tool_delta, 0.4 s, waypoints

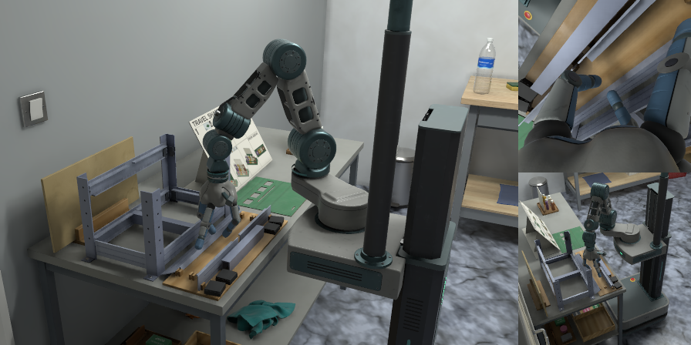R -106 730 1355, 0 100 0, -93 0 37, 21, tips 0 -20 158, 124 0 138, 0 19 157, -124 0 138. Base. Camera 791, 1 38 93, 100 -1 0

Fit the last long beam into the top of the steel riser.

R497563457496499444501t500499500i500500500m500501500r500500500
